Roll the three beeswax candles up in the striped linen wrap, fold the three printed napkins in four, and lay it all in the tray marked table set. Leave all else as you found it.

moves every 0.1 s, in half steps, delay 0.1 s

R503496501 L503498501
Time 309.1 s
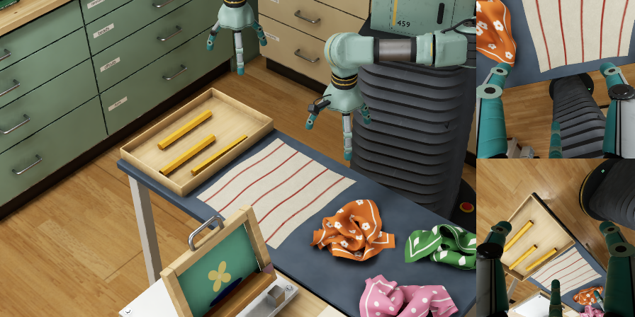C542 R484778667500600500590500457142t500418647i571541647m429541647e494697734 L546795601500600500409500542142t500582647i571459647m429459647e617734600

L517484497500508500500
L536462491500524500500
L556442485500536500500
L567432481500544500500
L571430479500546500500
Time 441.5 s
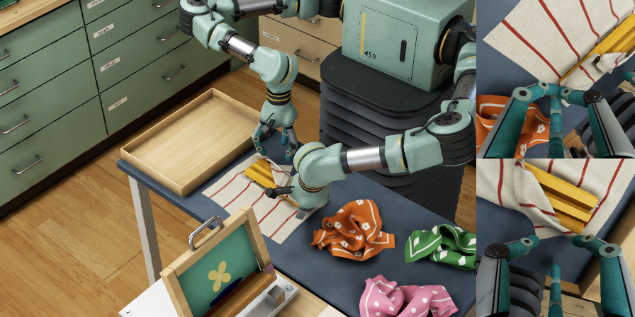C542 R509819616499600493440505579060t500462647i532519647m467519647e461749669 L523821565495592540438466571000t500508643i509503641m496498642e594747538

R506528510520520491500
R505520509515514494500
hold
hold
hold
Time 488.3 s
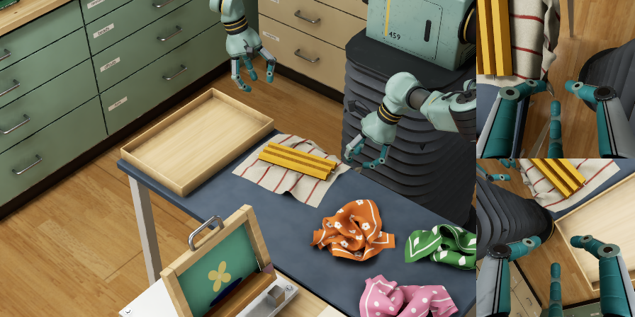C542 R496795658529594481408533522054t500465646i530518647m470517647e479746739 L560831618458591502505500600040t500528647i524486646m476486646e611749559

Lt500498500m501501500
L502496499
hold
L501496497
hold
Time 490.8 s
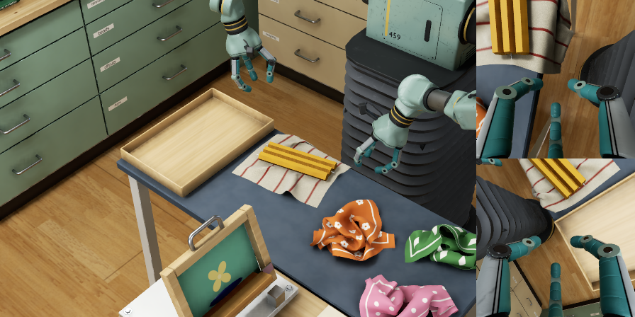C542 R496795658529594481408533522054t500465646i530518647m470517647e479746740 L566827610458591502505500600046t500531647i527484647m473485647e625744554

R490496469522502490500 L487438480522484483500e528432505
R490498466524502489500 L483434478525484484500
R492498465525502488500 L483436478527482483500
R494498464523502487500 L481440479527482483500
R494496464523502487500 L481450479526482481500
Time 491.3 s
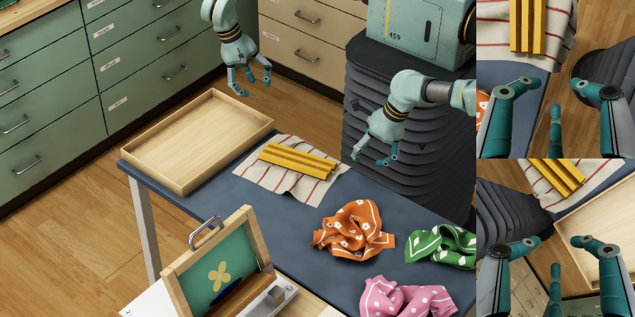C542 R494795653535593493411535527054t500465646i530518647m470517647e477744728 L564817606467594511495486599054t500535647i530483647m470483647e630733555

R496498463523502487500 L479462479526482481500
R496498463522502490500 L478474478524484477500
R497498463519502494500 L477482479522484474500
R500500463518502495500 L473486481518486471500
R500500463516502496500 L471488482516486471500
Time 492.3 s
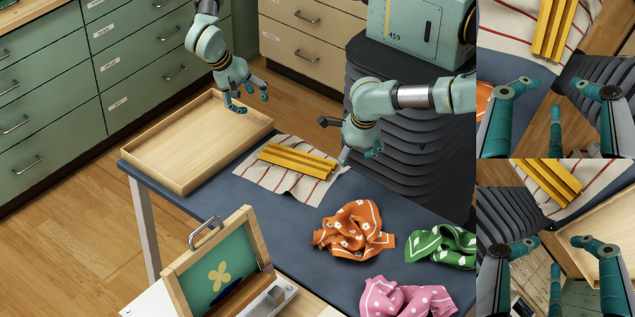C542 R493796639546587517416536541054t500465646i530518647m470517647e478741699 L553808598495594534465467587054t500535647i530483647m469483647e620732558

R509508458516504496500 L456494488516486471500
R512510456514502497500 L454494487516486471500
R512510456514502497500 L452494488516486471500
R514510455516502496500 L450496489516486471500
R516512454516504496500 L448498490517486470500
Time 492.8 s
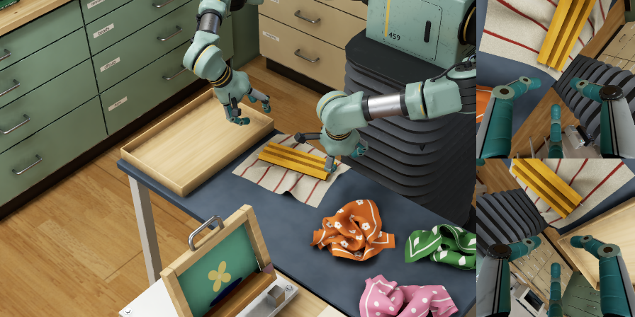C542 R494798630549584525418534546054t500465646i530518647m470517647e482741684 L544807595511589545450466580054t500535647i530483647m469483647e606735563

R517512454516504496500 L447498491516488471500
R518512455514504497500 L448498493517488472500
R515508469511502499500 L461496496510492481500
L479496500506494490500
hold
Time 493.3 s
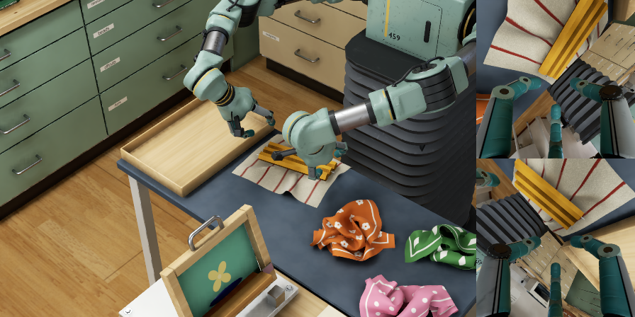C542 R497801621552579532420531552054t500465646i530518647m470517647e489743669 L534807593523580556437469571054t500535647i530483647m469483647e588742574

hold
hold
hold
hold
hold
R505498504 L506498503
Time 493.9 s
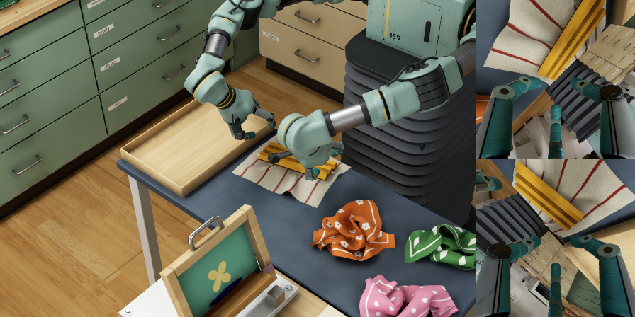C542 R497801620552579533420530552054t500465646i530518647m470517647e490743667 L533807593524579557435469570054t500535647i530483647m469483647e586743575

hold
hold
L504498503
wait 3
R506498503 L506498503
R508498507 L508498507 B502500500
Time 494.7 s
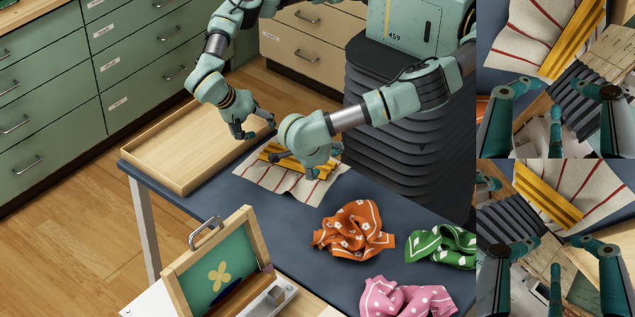C542 R497801621552579533420530552054t500465646i530518647m470517647e490743668 L533807593524579557435469570054t500535647i530483647m469483647e586743575

R513498511 L512498509 B505500500
R515498515 L514498513 B508500500
R519500517 L519498517 B510500500
R522498522 L522498522 B512500500
R526496527 L526498527 B513500500
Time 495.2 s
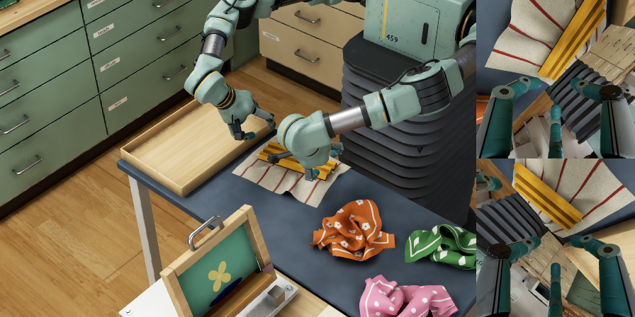C542 R497801620552579533420530552054t500465646i530518647m470517647e486743668 L532807592524579557435469570054t500535647i530483647m469483647e586742571

R528496530 L530498529 B514500500
R531496531 L531496531e520488487 B515500500
R531498531 L531496531 B516500500
R531498531 L531496531 B515500500
R531498531 L531498531 B515500500
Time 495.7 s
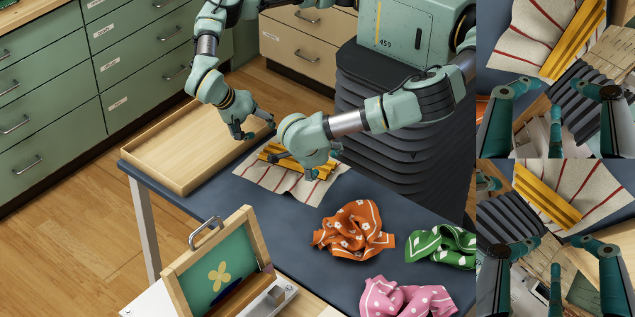C542 R497801620552579533420530552054t500465646i530518647m470517647e477744670 L532807592524579557435469570054t500535647i530483647m469483647e586739562

R531496531 L530496529 B514500500
R529496527 L529496527 B513500500
R524498523 L524498523 B511500500
R521496521 L522498522 B509500500
R516498516 L519498517 B507500500
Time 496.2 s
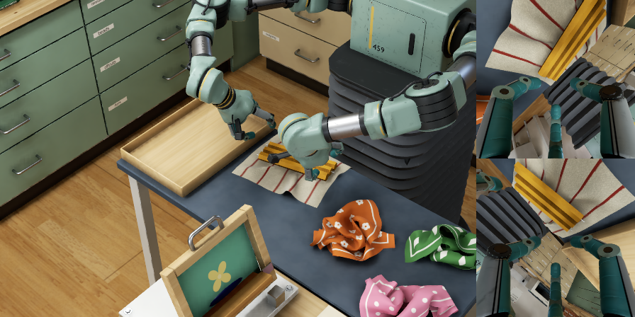C542 R497801620552579533420530552054t500465646i530518647m470517647e470745671 L532807592524579557435469570054t500535647i530483647m469483647e586738554

R514496513 L514496513 B505500500
hold
hold
hold
R504498503
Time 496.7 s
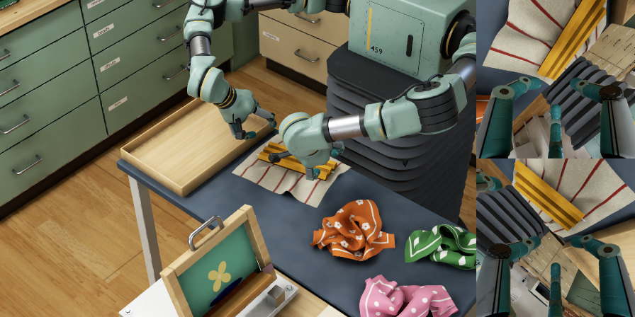C542 R498801621552579533420530552054t500465646i530518647m470517647e467745672 L533807593524579557435469570054t500535647i530483647m469483647e586738551

hold
hold
hold
hold
R494502497499498503500 L486502492497500502500
R483506491496498505500 L467506482495500503500
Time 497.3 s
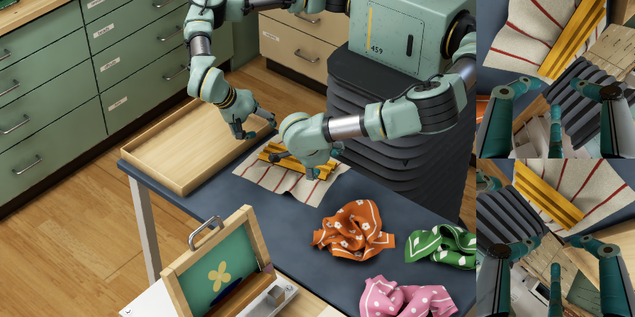C542 R498801621552579533420531552054t500465646i530518647m470517647e467746672 L533807593524579557435469570054t500535647i530483647m469483647e586738552

R473508485495496507500 L454512475493500504500
R472510483495496507500 L450514473491500505500
R472510483495494507500 L454516475490500503500
R475510484495496507500 L460516479490500503500
R476508481494494510500 L467518482490500503500
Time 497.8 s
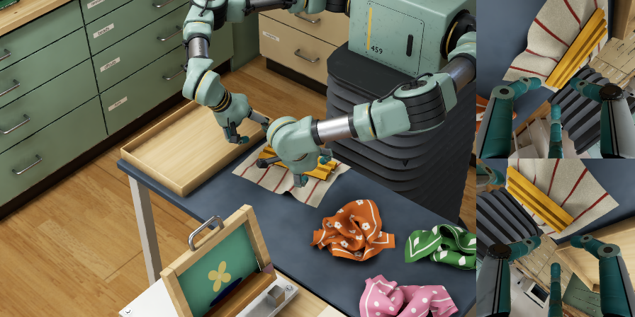C542 R493803618548582532418529549054t500465646i530518647m470517647e468745669 L525810588522582553436471571054t500535647i530483647m469483647e579740556

R478508480494496510500 L472518486491500505500
R480510477 L475520489
R479510475 L479522491
R478510473 L482526492
R478510473 L485528494
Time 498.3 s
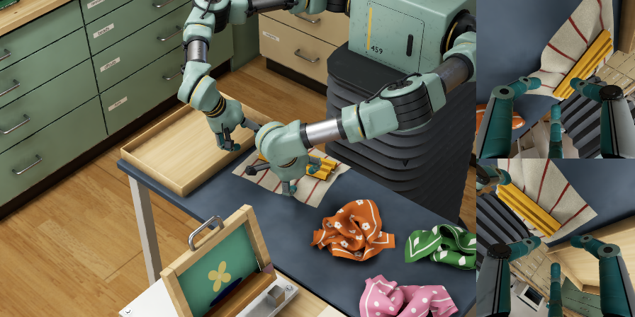C542 R487806614543585531415526546054t500465646i530518647m470517647e470744665 L518814585521585549437473573054t500535647i530483647m469483647e574743559

R481508479 L489526497
R487506485 L493524499
L498522505
L505518513
L510512517
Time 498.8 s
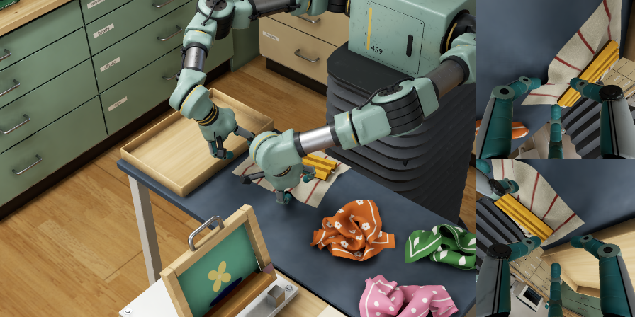C542 R483808609543585531415526546054t500465646i530518647m470517647e472745660 L515820584521585549437473573054t500535647i530483647m469483647e570747562

R503498501 L512506521
L512500521
L513498523
L513498523
L515498523
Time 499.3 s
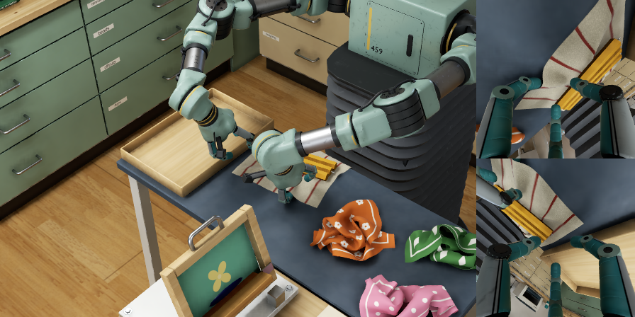C542 R483808609543585531415526546054t500465646i530518647m470517647e472745660 L516822588521585549437473573054t500535647i530483647m469483647e571748561

L512496516
hold
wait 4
R504496500
hold
hold
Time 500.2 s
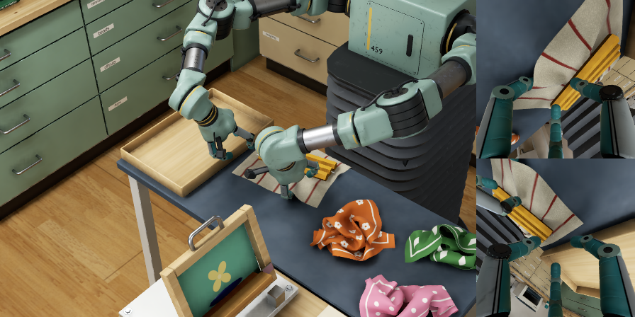C542 R483808609543585531415526546054t500465646i530518647m470517647e472745660 L518821591520585549437473573054t500535647i530483647m469483647e573747560

L511498499
L519498494
L525498491
L526496490
L521496493
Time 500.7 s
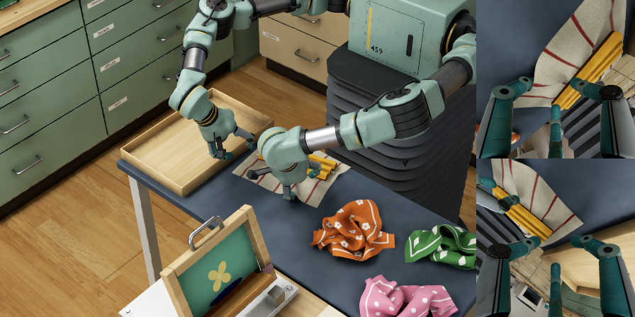C542 R483808609543585531415526546054t500465646i530518647m470517647e473745659 L520822590520585549437473573054t500535647i530483647m469483647e574747558

hold
hold
L503498501
hold
hold
hold
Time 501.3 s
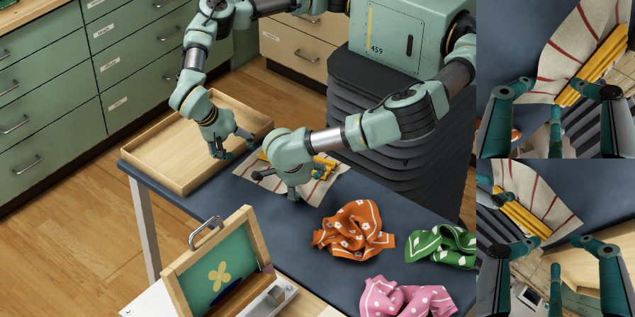C542 R483808609543585531415526546054t500465646i530518647m470517647e473745659 L522821589520585549437473573054t500535647i530483647m469483647e576746557

L503498501t500498499i496502499m503501499
L502498499t500492498i489506496m510505497
Lt500495500i496503500m504502500
L503498496t500497501i497502501m503502501
Lt500498501i499501501m501501501
L503496496t500496499i494503498m505503498
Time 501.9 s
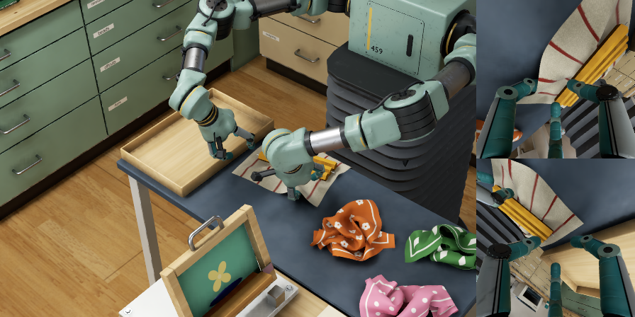C542 R483808609543585531415526546054t500465646i530518647m470517647e473745659 L522822588521585549437473573042t500529647i524486647m475485646e576746557

L501496497t500485494i481511491m519511492
L501496497t500496500i497502500m503502500
L501498497t500499502i500500503m500500503
Lt500502503i504498504m497498504
L501498497t500497501i499500502m501500502
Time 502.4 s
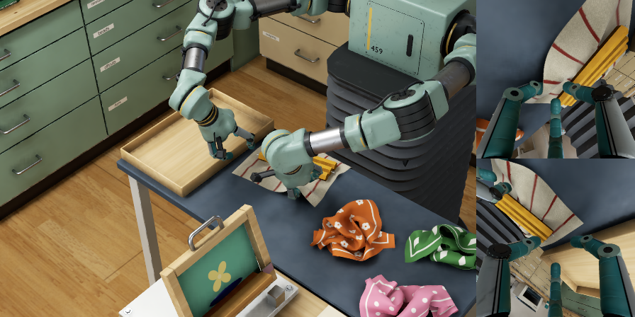C542 R483808609543585531415526546054t500465646i530518647m470517647e473745659 L521821588520585549437473573026t500522646i517490646m482490646e576746557

Lt500495500i496502500m504502500
L501498497t500495500i496502500m504502500
Lt500495500i496503500m504503500
L503498496t500495500i496502500m504503500
Lt500495500i496502500m504503500
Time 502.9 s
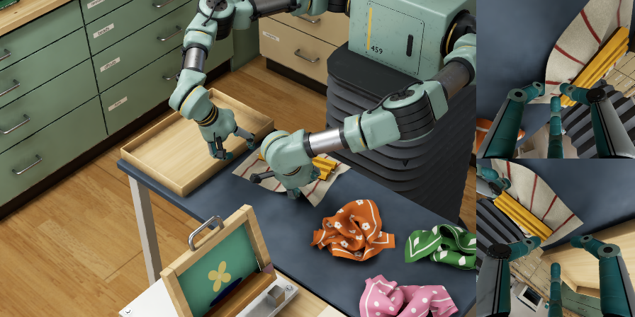C542 R483808609543585531415526546054t500465646i530518647m470517647e473745659 L521822587521585549437473573015t500515647i513493647m486492647e576747557

L503496496t500495500i496503500m505503500
Lt500495500i496503500m505502500
Lt500495500i496503500m505502500
Lt500495500i495503500m505503500
L503498501t500495500i495503500m505503500
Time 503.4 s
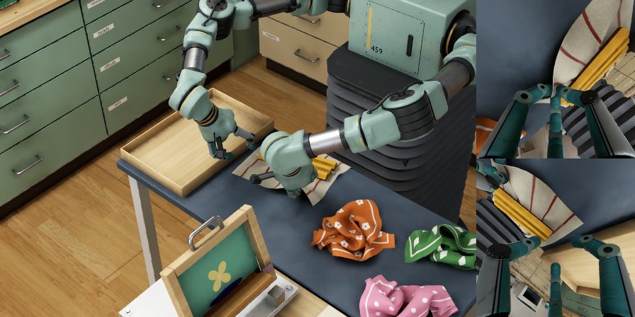C542 R483808609543585531415526546054t500465646i530518647m470517647e473745659 L521821586520585549437473573002t500509647i508496647m492495647e576747557

Lt500494499i494503499m506504499
Lt500493499i497502498m507504498
Lt500488493i484509490m515509490
Lt500476485i470518476m529517476
Lt500467474i459524459m539523459
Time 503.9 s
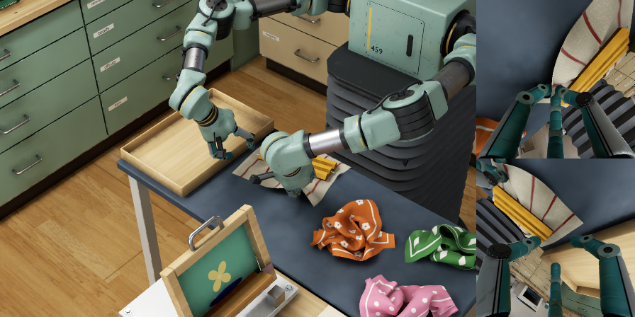C542 R483808609543585531415526546054t500465646i530518647m470517647e473745659 L521821586520585549437473573000t500506648i508495649m494497648e575747557

Lt500466473i458524457m539522458
Lt500467474m539522459
hold
hold
hold
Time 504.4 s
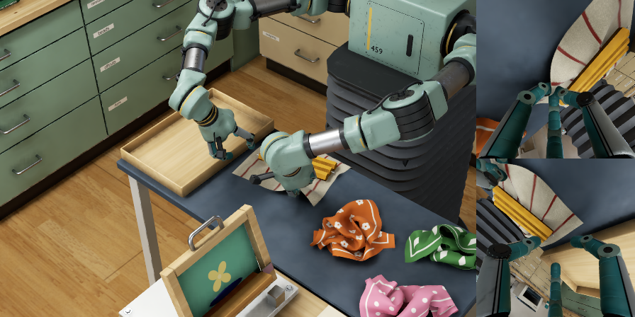C542 R483808609543585531415526546054t500465646i530518647m470517647e473745659 L521822586521585549437473573000t500504646i510497649m497494647e575747557

Lt500470477
L501496502
Li456523455
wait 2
L493496488497500502500
L483496478493498504500
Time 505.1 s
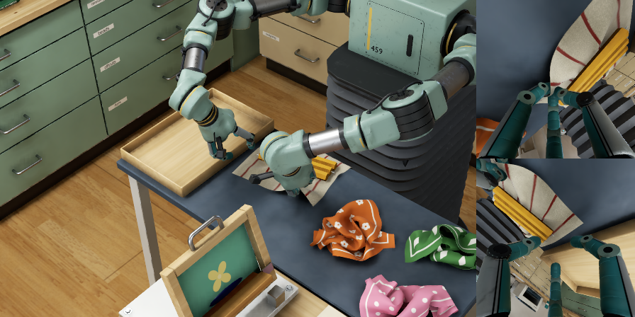C542 R483808609543585531415526546054t500465646i530518647m470517647e473745659 L520821586520585549437473573000t500503646i510497650m498494647e575747558

L475496468489498504500
L475498468487500505500
L479498471487500505500
L484498475488500507500
L486496478488500507500
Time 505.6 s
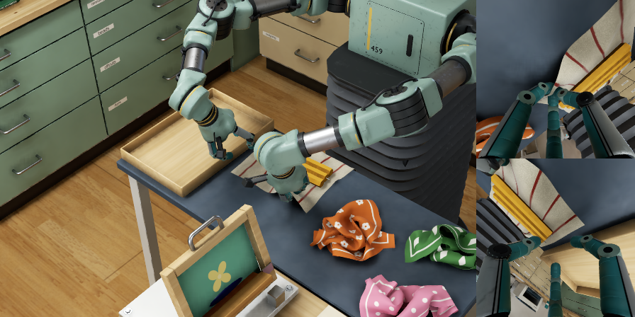C542 R483808609543585531415526546054t500465646i530518647m470517647e473745659 L516821580518589543437477574000t500503646i510497650m498494647e573746560

L489496481488500507500
L492496486487500505500
L494498490489500504500
L497498495489500504500
L501496497490500506500
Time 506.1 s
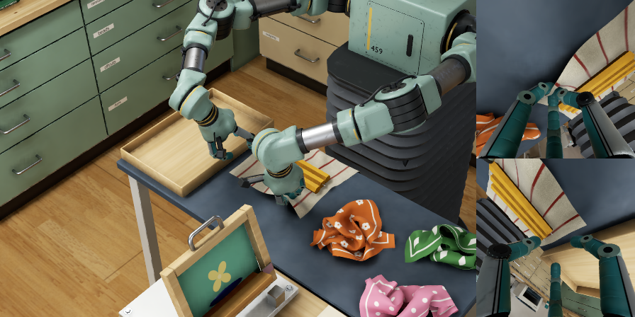C542 R483808609543585531415526546054t500465646i530518647m470517647e473745659 L513821576515592535438481576000t500503646i510497650m498494647e572745561

L505488502
L507480505495500503500
L512472509
L515470515e509474500
L518470515497496502500
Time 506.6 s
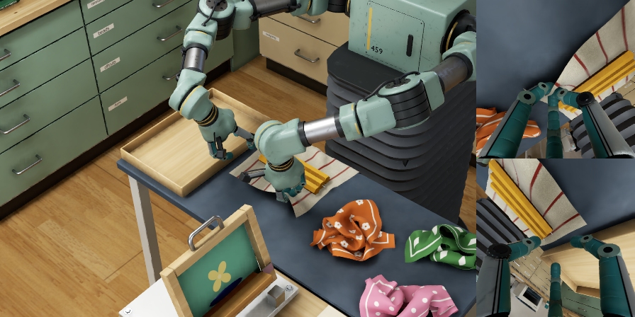C542 R483808609543585531415526546054t500465646i530518647m470517647e473745659 L513819577513594531438483577000t500503646i510497650m498494647e573741560

L520472519494494501500
L522476520492490502500
L523480521490490503500
L524484523491490505500
L525486525491490505500
